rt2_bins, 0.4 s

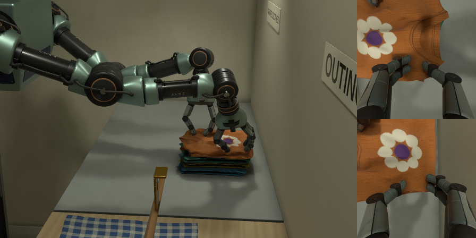R 737 -71 95, 22 36 -90, 97 -1 24, 39, tips 0 -29 146, 12 28 147, -12 27 146. L 626 49 96, 0 -21 -98, -100 1 0, 20, tips 0 19 145, 12 -18 146, -12 -18 147. Base. Camera 611 -1376 628, -4 94 -33, 100 4 2

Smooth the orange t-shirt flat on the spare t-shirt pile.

0 126 128 128 128 128 128 175 128 128 128 128 128 128 128 128 128 129 128 127 128 128 128 214 128 128 128 128 128 128 128 128 128 128 128 128
